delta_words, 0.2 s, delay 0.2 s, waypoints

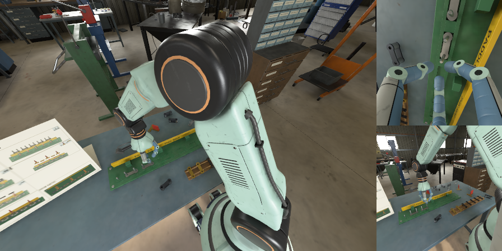R -184 561 250, 8 98 -20, -10 21 97, 21, tips 0 -19 147, 16 9 146, -15 9 146. Base. Head -28 52. Camera 643, 0 79 62, 100 0 0

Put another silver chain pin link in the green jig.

R right 45 up 13 away 64 tipaway 2 ccw 4 tipleft 2 open 1t500500500i500500500m500500500 B500500500 E502500
